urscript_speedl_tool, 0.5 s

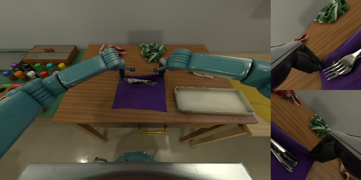R 153 431 423, 0 100 7, -1 -7 100, 0, tips 15 37 126, 21 48 125, 4 47 125. L -79 447 429, 1 100 1, 0 1 -100, 0, tips 14 -35 125, 21 -48 125, 4 -45 124. Base. Head 0 55. Camera 1292, 0 82 57, 100 0 0

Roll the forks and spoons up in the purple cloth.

speedl(in_tool([0.000, 0.000, 0.000, 0.00, 0.00, 0.00]), a=5) # right
rq_move(255) # right
set_thumb([0.000, 0.000, 0.000]) # right
set_index([0.000, 0.000, 0.000]) # right
set_middle([0.000, 0.000, 0.000]) # right
speedl(in_tool([-0.001, 0.012, -0.028, 0.09, -0.02, 0.00]), a=5) # left
rq_move(255) # left
set_thumb([0.000, 0.000, 0.000]) # left
set_index([0.000, 0.000, 0.000]) # left
set_middle([0.000, 0.000, 0.000]) # left
set_base([0.000, 0.000, 0.000])
set_head([0.00, 0.00])
